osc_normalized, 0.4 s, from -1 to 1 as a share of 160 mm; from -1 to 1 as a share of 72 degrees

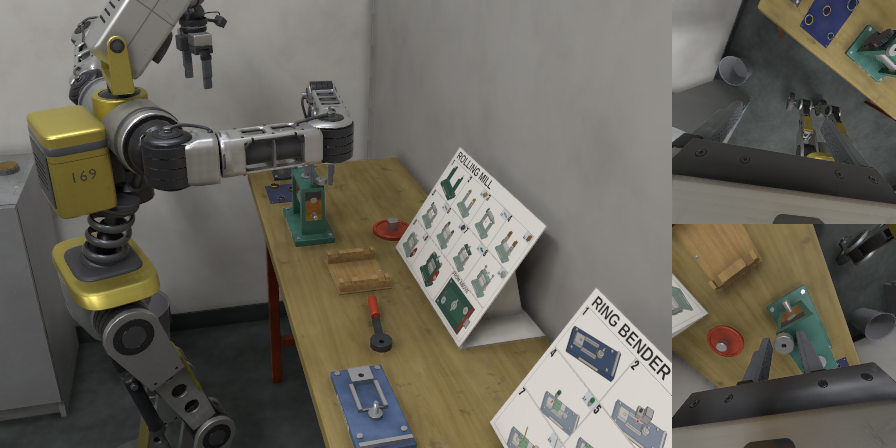R 482 -24 162, 0 1 -100, -80 60 0, 35. L 339 342 342, 0 0 -100, 0 -100 0, 110. Base. Camera -307 -1277 815, 49 74 -46, 83 -55 1

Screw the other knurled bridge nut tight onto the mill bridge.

[0.000, 0.000, 0.000, 0.000, 0.000, -0.022, 0.63, 0.000, 0.000, 0.000, 0.000, 0.000, 0.000, -1.00, 0.000, 0.000, 0.000]
